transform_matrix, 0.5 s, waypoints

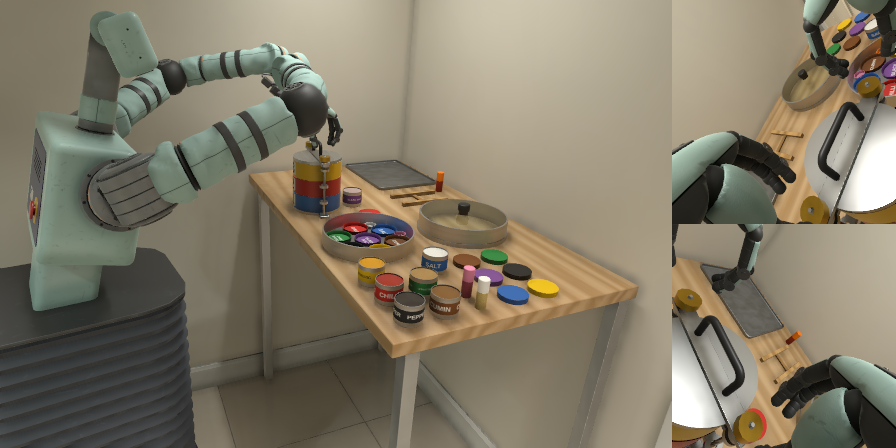R 609 17 205, 2 -1 -100, 100 7 1, 34, tips 12 16 105, 20 63 105, 5 63 105. L 652 175 210, 0 -1 -100, -77 64 -1, 34, tips 12 -16 104, 20 -63 105, 5 -63 105. Base. Camera -41 -1049 503, 50 77 -38, 84 -54 3
right matrix: -0.072 0.997 0.015 0.609 0.997 0.072 -0.007 0.017 -0.008 0.015 -1.000 0.205; gripper: 0.034; thumb: 0.012 0.016 0.105; index: 0.020 0.063 0.105; middle: 0.005 0.063 0.105
left matrix: -0.637 -0.771 -0.001 0.652 -0.771 0.637 -0.013 0.175 0.011 -0.008 -1.000 0.210; gripper: 0.034; thumb: 0.012 -0.016 0.104; index: 0.020 -0.063 0.105; middle: 0.005 -0.063 0.105
base: 0.000 0.000 0.000

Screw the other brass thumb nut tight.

right matrix: 0.090 0.996 0.006 0.535 0.996 -0.090 0.003 -0.009 0.003 0.006 -1.000 0.260; thumb: 0.013 0.015 0.105; index: 0.021 0.062 0.105; middle: 0.005 0.064 0.105
left matrix: -0.389 -0.921 0.006 0.599 -0.921 0.389 -0.006 0.190 0.003 -0.008 -1.000 0.261
